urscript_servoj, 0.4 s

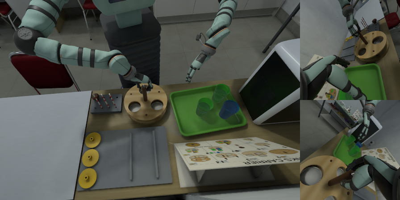R joints 64 48 -87 109 62 -41 36, 403 -55 173, 0 -1 -100, 47 88 -1, 25, tips 13 20 105, 20 58 105, 5 58 105. L joints 34 60 -45 107 91 -60 -2, 433 196 203, 0 0 -100, -49 87 0, 81, tips 13 10 103, 18 -89 104, 3 -89 105. Torso joints 343. Base. Camera 829 -149 756, -51 14 -85, 34 94 -4
servoj([1.1179, 0.8450, -1.5137, 1.8951, 1.0876, -0.7233, 0.6275]) # right
rq_move(175) # right
set_thumb([0.013, 0.020, 0.105]) # right
set_index([0.020, 0.058, 0.105]) # right
set_middle([0.005, 0.058, 0.105]) # right
servoj([0.5982, 1.0420, -0.7848, 1.8680, 1.5933, -1.0454, -0.0428]) # left
rq_move(0) # left
set_thumb([0.013, 0.010, 0.103]) # left
set_index([0.018, -0.089, 0.104]) # left
set_middle([0.003, -0.089, 0.105]) # left
set_torso([0.343])
set_base([0.000, 0.000, 0.0000])

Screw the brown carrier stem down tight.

servoj([1.2117, 0.7984, -1.5641, 1.6710, 1.9945, -0.7183, -0.6154]) # right
rq_move(167) # right
set_thumb([0.013, 0.019, 0.105]) # right
set_index([0.020, 0.059, 0.106]) # right
set_middle([0.005, 0.059, 0.106]) # right
servoj([0.5981, 1.0422, -0.7851, 1.8698, 1.5918, -1.0458, -0.0405]) # left
set_base([0.000, 0.000, -0.0005])
